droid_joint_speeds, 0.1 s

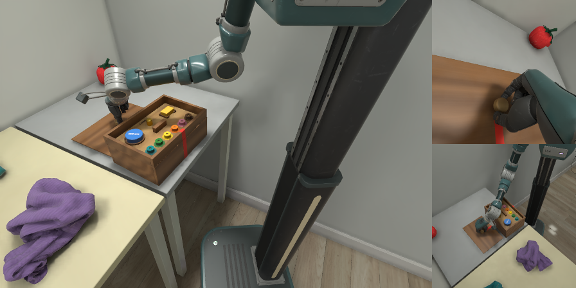R joints 5 15 -5 77 -20 -66 71, 486 -339 31, -1 0 -100, 50 -86 0, 13, tips 15 27 125, 15 67 126, 6 44 74, -10 40 66, -22 39 59. Torso joints 902. Base. Camera 190 375 550, -8 -74 -67, -100 8 3

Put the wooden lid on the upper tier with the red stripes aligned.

[0.00, 0.00, 0.00, 0.00, 0.00, 0.00, 0.00, 1.00, 0.005, 0.065, -0.020, 0.010, -0.068, -0.023, 0.000, 0.000, -0.015, 0.001, -0.001, -0.019, 0.005, -0.001, -0.016, 0.000, 0.000, 0.000, 0.00]
